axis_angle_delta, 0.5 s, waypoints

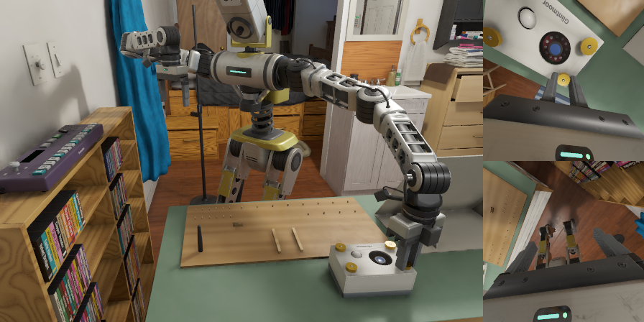R 320 -120 327, 0 0 -100, 0 -100 0, 110. L 356 685 82, 0 0 -100, -89 45 0, 22. Base. Camera 1013 748 569, -71 -58 -40, -63 78 0

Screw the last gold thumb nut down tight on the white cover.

right position: 0.1 0.1 0.0; rotation: -0.89 0.45 -0.02 0.1
left rotation: 0.16 0.49 -0.86 0.8; gripper: 3.7
base: 0.0 0.0 0.0
